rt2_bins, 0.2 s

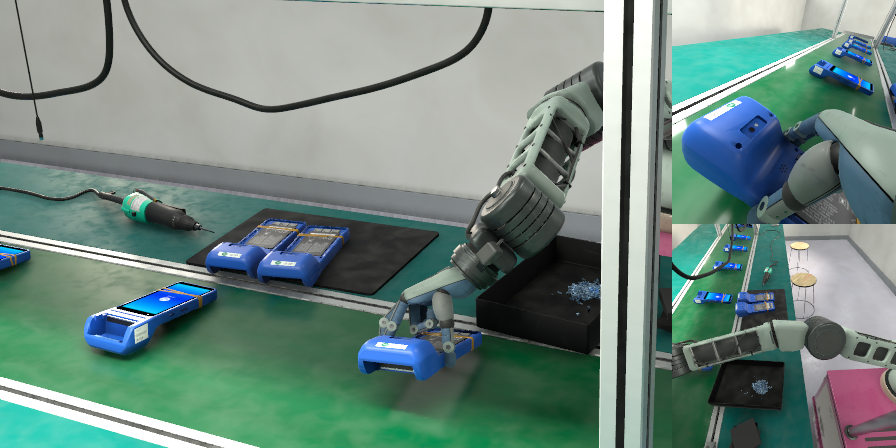R 360 904 801, -4 51 -86, 99 13 3, 74, tips 13 -2 105, 19 85 106, 5 83 106, -8 36 47, -18 35 43. Camera -225 2007 1496, 49 -78 -38, -86 -50 -8

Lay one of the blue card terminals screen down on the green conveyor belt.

0 113 128 115 127 129 127 70 128 128 128 128 128 128 128 128 128 128 128 128 128 128 128
